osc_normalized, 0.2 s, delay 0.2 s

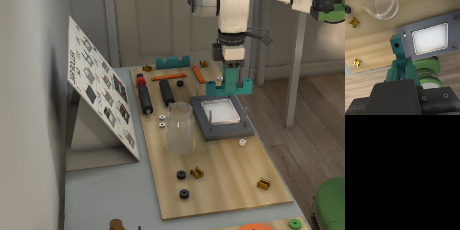R 659 182 176, 1 0 -100, 2 -100 0, 17. Base. Camera 884 1283 796, -6 -84 -54, -100 8 -3

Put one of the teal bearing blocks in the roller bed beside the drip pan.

[-0.002, -0.004, -0.087, -0.001, 0.002, 0.008, 0.80, 0.000, 0.000, 0.000]
